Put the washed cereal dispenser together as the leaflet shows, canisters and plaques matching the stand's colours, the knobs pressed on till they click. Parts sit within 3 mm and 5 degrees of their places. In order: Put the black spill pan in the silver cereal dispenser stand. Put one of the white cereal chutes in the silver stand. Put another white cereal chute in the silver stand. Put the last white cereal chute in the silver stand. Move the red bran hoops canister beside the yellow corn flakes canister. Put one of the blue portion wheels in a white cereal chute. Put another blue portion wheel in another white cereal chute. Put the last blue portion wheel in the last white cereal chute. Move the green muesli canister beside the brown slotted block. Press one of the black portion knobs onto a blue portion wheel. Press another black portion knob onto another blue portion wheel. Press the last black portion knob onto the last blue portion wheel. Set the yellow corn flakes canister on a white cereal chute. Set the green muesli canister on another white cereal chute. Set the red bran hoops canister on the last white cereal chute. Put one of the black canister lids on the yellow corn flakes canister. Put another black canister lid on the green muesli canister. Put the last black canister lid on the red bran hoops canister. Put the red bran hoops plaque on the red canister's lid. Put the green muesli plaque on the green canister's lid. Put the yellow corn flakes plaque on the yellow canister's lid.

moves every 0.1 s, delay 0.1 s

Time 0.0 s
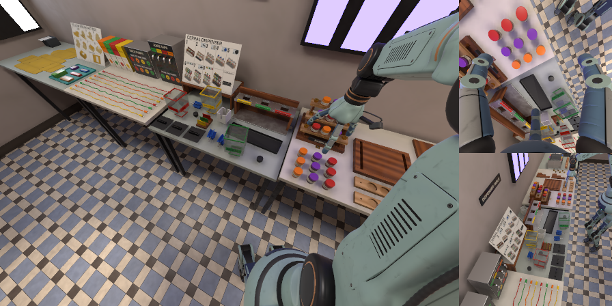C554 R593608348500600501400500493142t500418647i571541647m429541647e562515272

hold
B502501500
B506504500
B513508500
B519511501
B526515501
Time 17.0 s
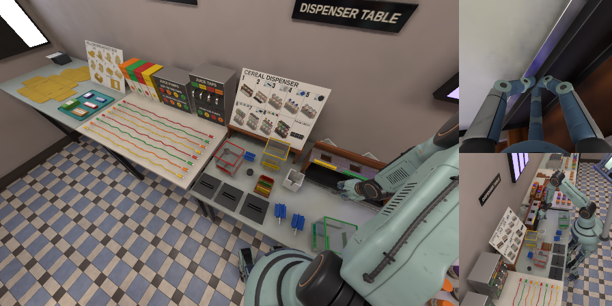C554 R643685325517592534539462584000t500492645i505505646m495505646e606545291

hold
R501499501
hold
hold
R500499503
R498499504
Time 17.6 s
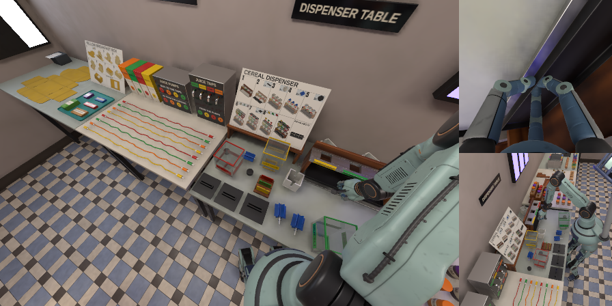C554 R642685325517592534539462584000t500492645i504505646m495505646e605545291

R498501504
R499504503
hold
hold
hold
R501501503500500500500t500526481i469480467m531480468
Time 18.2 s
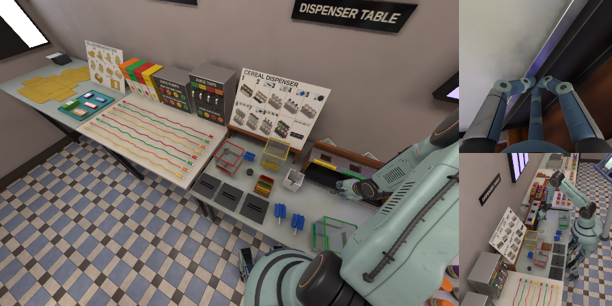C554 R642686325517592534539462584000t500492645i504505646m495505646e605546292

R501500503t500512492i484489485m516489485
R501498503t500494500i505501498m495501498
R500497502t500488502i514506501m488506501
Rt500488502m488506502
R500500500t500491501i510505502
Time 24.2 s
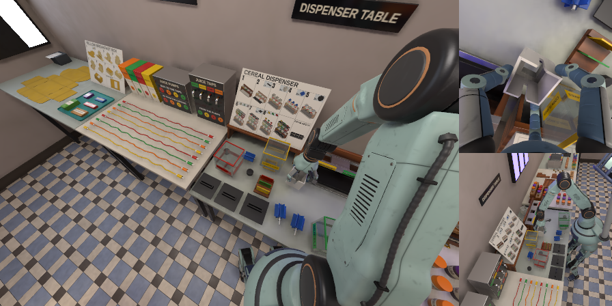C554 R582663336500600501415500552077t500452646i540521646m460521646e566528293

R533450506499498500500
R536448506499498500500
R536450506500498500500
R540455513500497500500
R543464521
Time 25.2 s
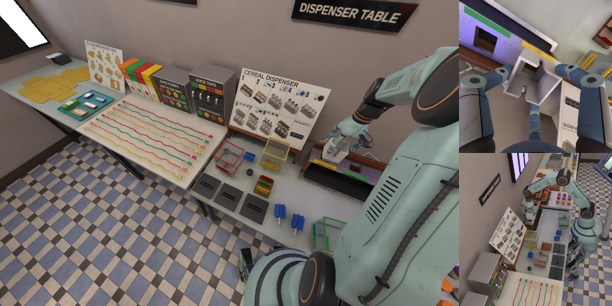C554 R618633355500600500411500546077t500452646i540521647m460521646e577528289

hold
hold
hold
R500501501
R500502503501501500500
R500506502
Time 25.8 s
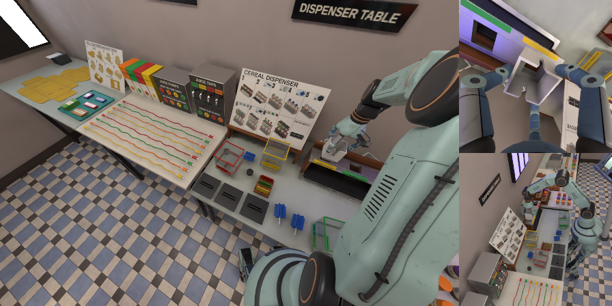C554 R618635357500600500411500547077t500452646i540521646m460521646e578530292

R500509501
R500512500
R500513500
R500512500
R499510500i482495496m519494496
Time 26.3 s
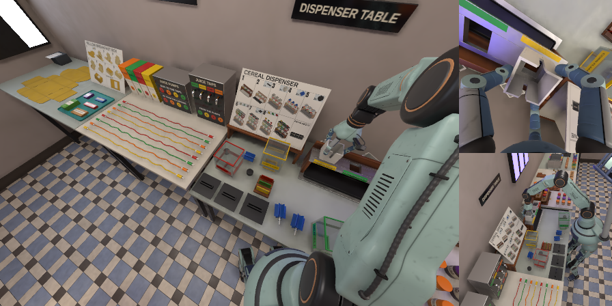C554 R618640357500600501412500547077t500452646i540521646m460521646e579532293

R499506500
R500502500
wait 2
R500500500t500504500i490497499m510497499
R500499500t500499500i499500500m500499500
Rt500498500i502501500m498501500
R500499500t500496500i503502500m497502500
Rt500490500i509506500m491506500
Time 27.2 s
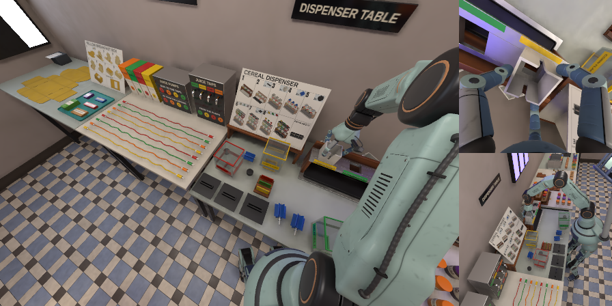C554 R618642357500600501412500547081t500451646i542522646m457522646e580532294

Rt500492500i509507500m491507500
Ri506505500m494505500
R500493500m499502500
R501485500
R508479500500499500500
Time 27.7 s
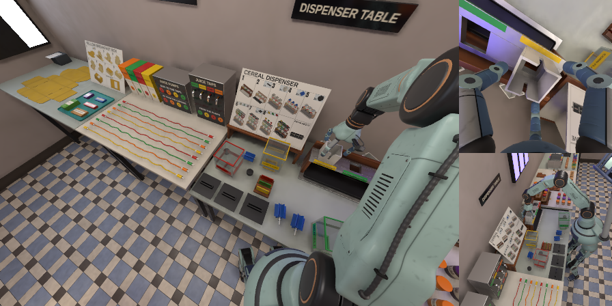C554 R618640357500600501412500547100t500442646i550529647m449529647e579532294

R518476500499498500500
R534478501498491499500
R550483501497482499500
R559486500497475499500
R562487500497470498500
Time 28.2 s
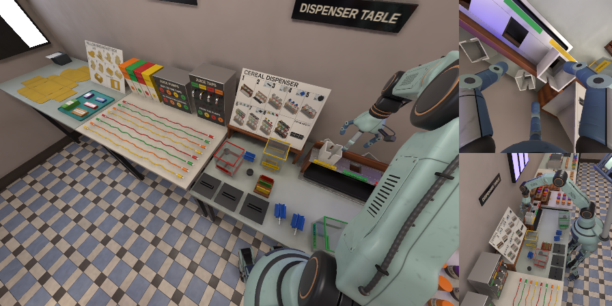C554 R636629357502600498404502529100t500442646i550529647m450529647e585534293

R562491501496468497500
R563497502496468496500
R558512503498470496500
R553527503499473496500
R542542504499482497500
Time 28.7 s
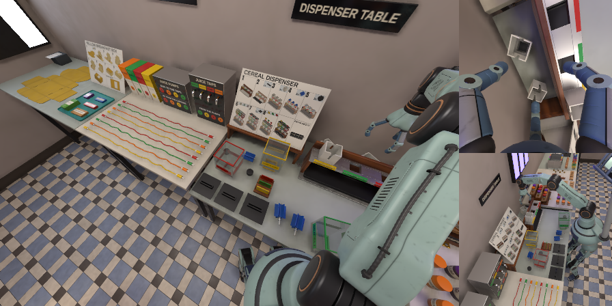C554 R670629358509599495405507471100t500442646i550529647m450529647e603551298

R530553505
R520557506500498499500
R512554506
R505542504
R502526503
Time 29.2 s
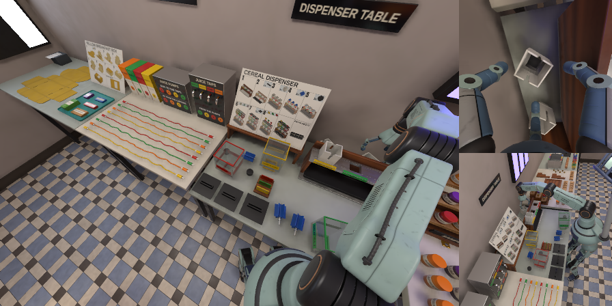C554 R683656360511599495409508460100t500442646i550529647m450529647e615576303

R500512502
R500505501
hold
R500500500
hold
hold
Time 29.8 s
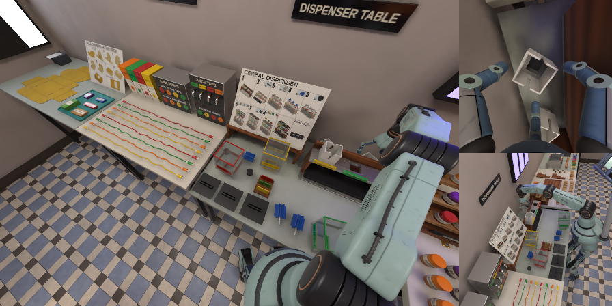C554 R683661361512599495409509460100t500442646i550529647m450529647e616581304

R500509499
R500517499501500500500
R500520499
R500519500
R500512500
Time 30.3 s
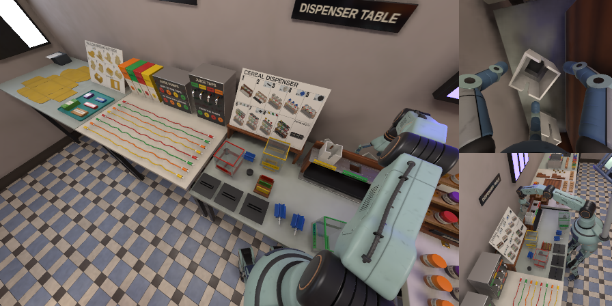C554 R683667360512599496409509460100t500442646i550529647m450529647e616583304

hold
hold
hold
R500500500t500506500i496498500m504498500
R500501500499500500500
Ri496497500m504498500
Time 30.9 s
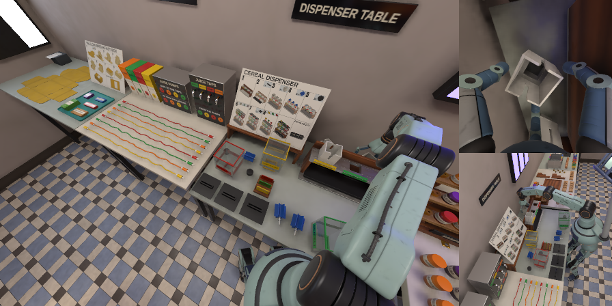C554 R683670360512599496409509460095t500445646i549528647m452528647e616584304

R500502501i496497500m504497500
Ri496497500m504497500
R500502500t500502500i495498500m504497500
Rt500505500i495498500m504498500
Ri495498500m504498500
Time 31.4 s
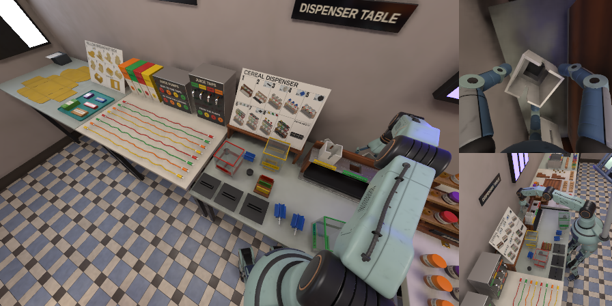C554 R683671360512599495409509460084t500449646i543524647m457524647e617586304

R500501500t500505500i499500500m501500500
Rt500505500i500501500
Rt500501500i498499500m502500500
Rt500505500i491495499m509495499
R500499500t500509498i484490497m516491497
R500492500t500513498i480489496m519489496
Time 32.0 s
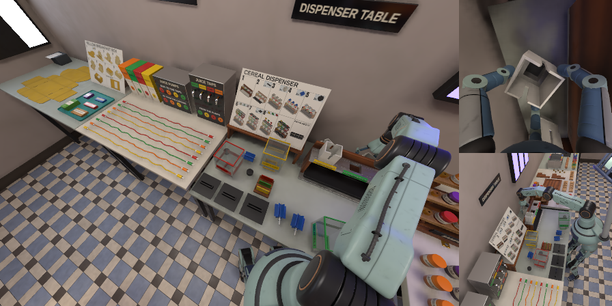C554 R683671360512599495409509460077t500455647i541523647m459523647e617586304

R500483499500499501500
R500468499t500512498i481491496m518491496
R501453499
R500442498
R499437495m519492496
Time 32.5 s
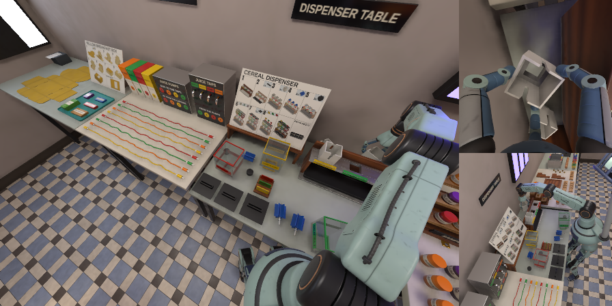C554 R683655360511599495409508459075t500455646i540523646m459522646e616579303

R498436491
R497438486500503500500
R496446479500515500500
R494454472500528500500
R493467464499536500500
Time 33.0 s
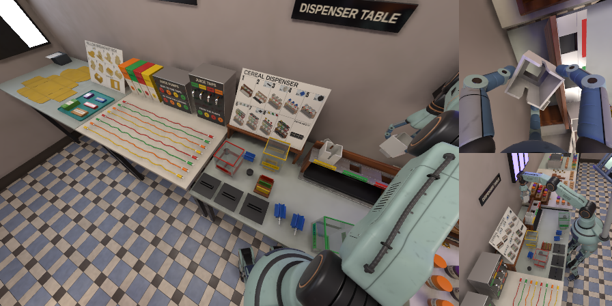C554 R682622352510599494404509474075t500456646i540523646m459523646e612560297

R492482457499540500500
R491500455499541500500
R491516457499537501500
R493533468500523501500
R495543481500509500500
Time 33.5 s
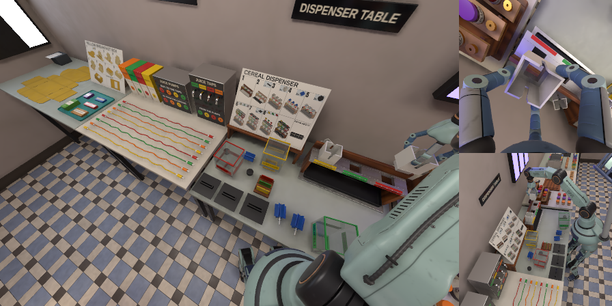C554 R677620330504599489410508542075t500456646i540523646m459523646e607542286

R497536491i481492496m519493496
R499522497
R500511499
R500503500
hold
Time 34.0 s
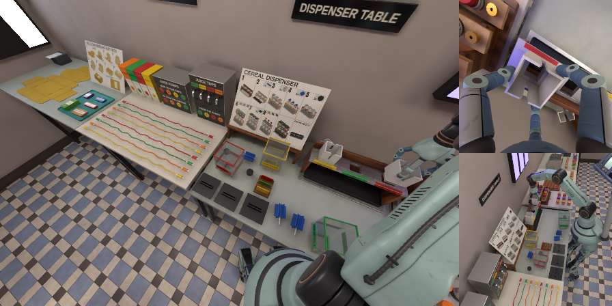C554 R676635326503599489411508546075t500456646i540523646m459523646e607543286

hold
R502501502
R503502504501499499500
R502505503
R500509501501500500500
R500512500
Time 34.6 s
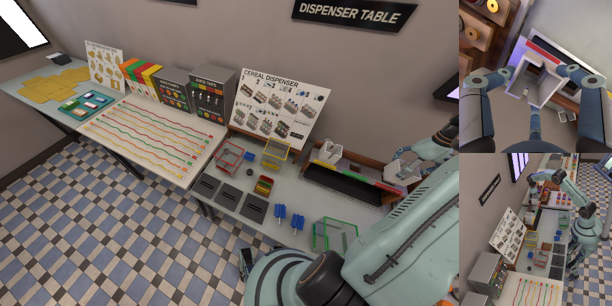C554 R677636327504599489411508545075t500456646i540523646m459523646e608543286

R500513500i480493496m520493496
R500513500
R500511500
R500506500
hold
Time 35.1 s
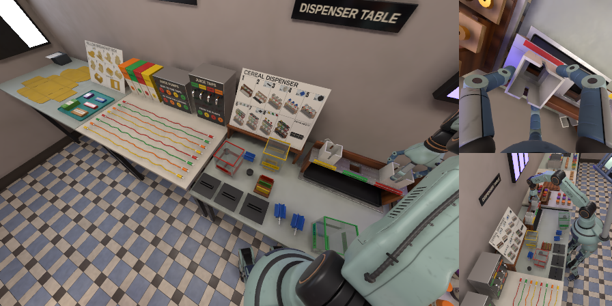C554 R677643327504599490411508545075t500456646i540523646m459523646e609546287

hold
R500500500t500505499i490496499m510496499
R500499500t500501500i500500501m500500501
Rt500498500i502501500m498501500
R500499500t500496500i503502500m497502500
Rt500488500i508505499m492505499
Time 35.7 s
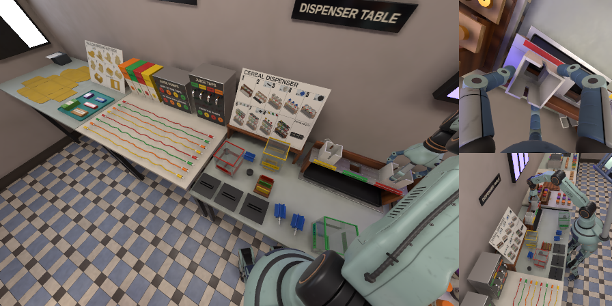C554 R677643327504599490411508545080t500455646i542524647m457524647e609546287

Rt500487500i510506500m491506500
Rt500491500i506503500m495503500
R500495500t500497500
R500487500
R497481505
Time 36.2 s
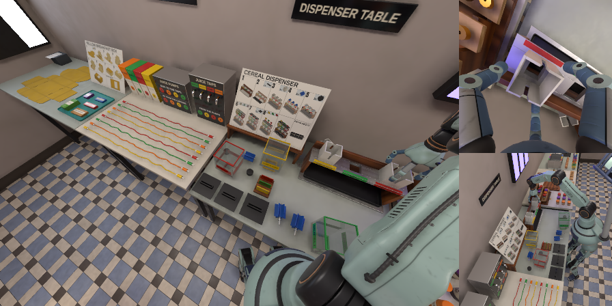C554 R677641327504599490411508545100t500442647i550529647m450529647e609545287

R492480512
R484486525500495501500
R475495538501489501500
R468502546502483501500
R466505550503477501500
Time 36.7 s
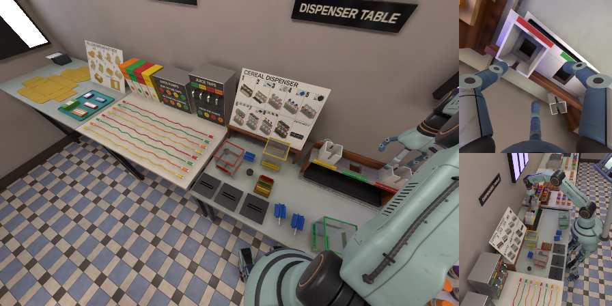C554 R668634340504600491406507535100t500442647i550529647m450529647e604544290

R466506550503475502500
R466506551503475503500
R465506552503474503500
R466507551502474503500
R469517546502478503500
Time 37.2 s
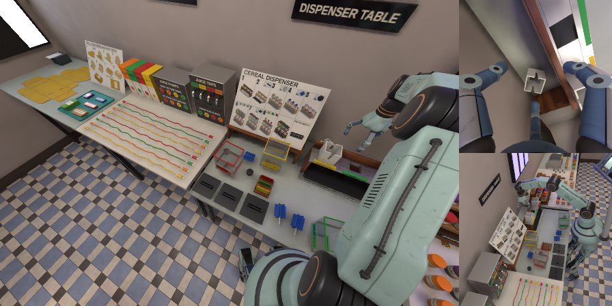C554 R649637369503600498401502487100t500442647i550529647m450529647e597550302

R473530541502483503500
R480540529502489502500
R489546516
R496539506
R500526501
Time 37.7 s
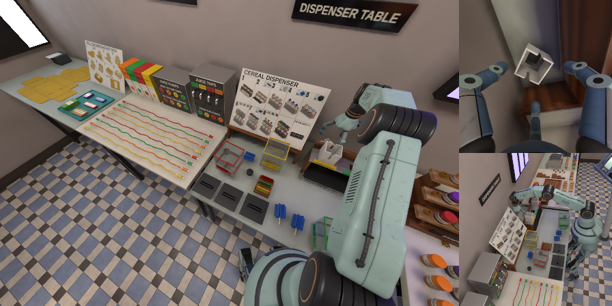C554 R637656385499600499406499465100t500442647i550529647m450529647e595567313

R501513500
hold
R500501500
hold
hold
R500508499500498499500
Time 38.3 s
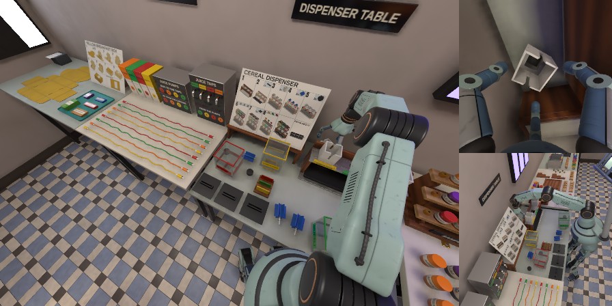C554 R637661385500600500406500465100t500442647i550529647m450529647e596571315

R500517499500497499500
R500520500
R500517500
R500511499
hold
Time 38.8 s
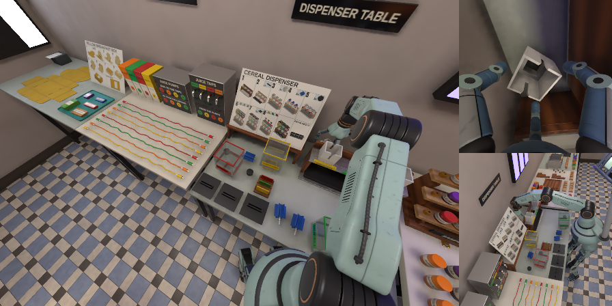C554 R637669385500600500407500463100t500442647i550529647m450529647e596574316

hold
hold
R500500501500499500500t500506500i496498500m504498500
hold
R500501501i496498500m504498500
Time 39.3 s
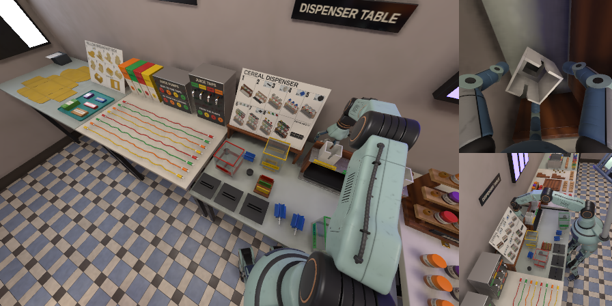C554 R637670385500600500407500462095t500445647i549528647m451528647e596575316

Ri496498500m504498500
R500501500i496498500m504498500
R500501500t500496500i496497500m504497500
R500502500i496497500m504497500
Ri496497500m504497500
